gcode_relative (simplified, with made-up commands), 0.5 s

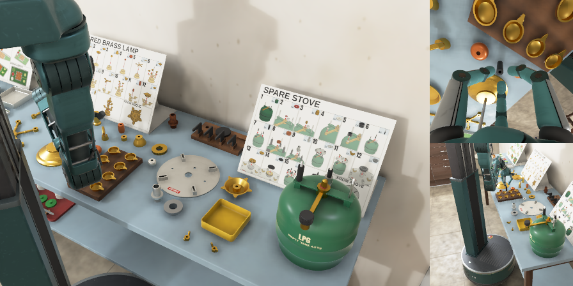R 62 344 73, 0 -1 -100, -75 -67 1, 28, tips 0 -22 152, 19 11 152, -19 11 152. Base. Camera 113 -849 928, 27 75 -61, 94 -34 0

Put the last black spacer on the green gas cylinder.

G91 G1 X-1.7 Y2.5 Z-2.9 A0.4 B-0.1 C10.2 S27.2
